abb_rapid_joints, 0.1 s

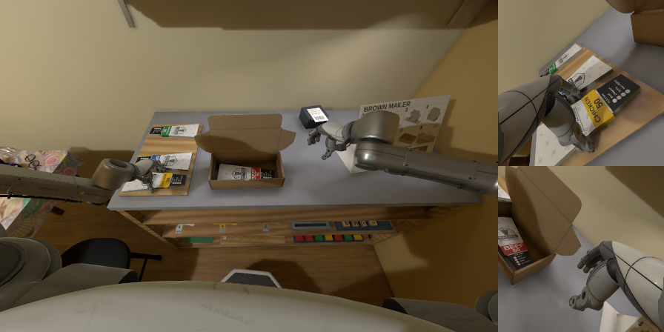R joints 49 70 -66 127 38 -51 55, 599 -213 1005, 7 4 -100, 89 46 8, 60, tips 12 13 134, 25 89 135, 6 89 136, -12 89 131. L joints 56 85 -113 111 -11 -30 120, 506 442 845, 0 0 -100, -100 -3 0, 91, tips 10 3 134, 25 -104 135, 7 -104 135, -12 -105 131. Torso joints 803. Base. Head 5 53. Camera 129 7 1493, 60 5 -80, 9 -100 0
T_ROB_R: MoveAbsJ [49.2,69.8,-66.2,126.8,37.7,-50.7,55.1], vmax, fine, tool0;
T_ROB_R: g_MoveTo 60.1;
T_ROB_R: Set_thumb [12.3,12.7,134.3];
T_ROB_R: Set_index [25.1,89.0,135.4];
T_ROB_R: Set_middle [6.4,89.0,135.6];
T_ROB_R: Set_ring [-11.7,89.5,131.4];
T_ROB_L: MoveAbsJ [55.8,85.5,-113.3,111.0,-11.4,-29.6,119.5], vmax, fine, tool0;
T_ROB_L: g_MoveTo 90.9;
T_ROB_L: Set_thumb [9.9,2.8,133.8];
T_ROB_L: Set_index [24.7,-104.1,134.9];
T_ROB_L: Set_middle [6.6,-104.4,135.0];
T_ROB_L: Set_ring [-11.7,-104.9,131.5];
Set_torso [802.8];
Set_base [0.0,0.0,0.0];
Set_head [5.1,52.7];

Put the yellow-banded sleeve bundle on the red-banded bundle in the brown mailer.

T_ROB_R: Set_thumb [12.2,12.8,134.3];
T_ROB_R: Set_index [25.1,88.9,135.4];
T_ROB_R: Set_ring [-11.7,89.6,131.4];
T_ROB_L: MoveAbsJ [55.8,85.5,-113.2,111.0,-11.5,-29.7,119.5], vmax, fine, tool0;
T_ROB_L: g_MoveTo 90.2;
T_ROB_L: Set_thumb [10.1,1.9,133.8];
T_ROB_L: Set_index [24.7,-102.2,134.9];
T_ROB_L: Set_middle [6.6,-103.5,135.0];
T_ROB_L: Set_ring [-11.7,-105.1,131.4];
Set_base [0.0,-0.1,0.0];
Set_head [5.2,52.7];
